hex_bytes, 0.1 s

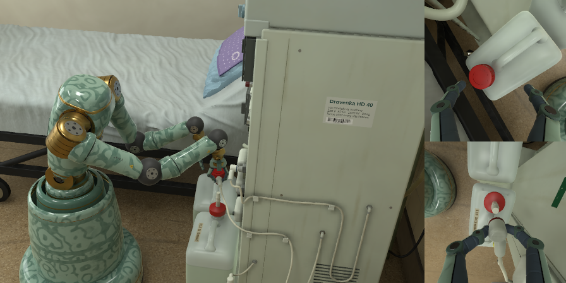R 46 1017 1380, 4 100 2, 99 -4 10, 14, tips 0 -10 94, 0 15 96. L 19 1087 1598, 35 94 -3, -67 23 -71, 72, tips 0 42 96, 0 -41 97. Camera 1441, 1 53 85, 100 -3 0

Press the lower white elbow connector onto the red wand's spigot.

80D7FF80380F7F5801FFF80080080080080080080080080080080080022B800800800800800800
